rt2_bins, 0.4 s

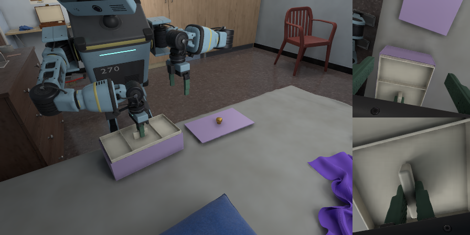R 454 -2 669, 0 -2 -100, -98 -18 1, 14. L 417 210 831, -1 -1 -100, 99 17 -1, 110. Base. Camera 1203 -100 1220, -79 29 -55, 38 92 -6

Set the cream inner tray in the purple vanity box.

0 128 128 124 128 128 128 254 128 128 128 128 128 128 0 128 128 128
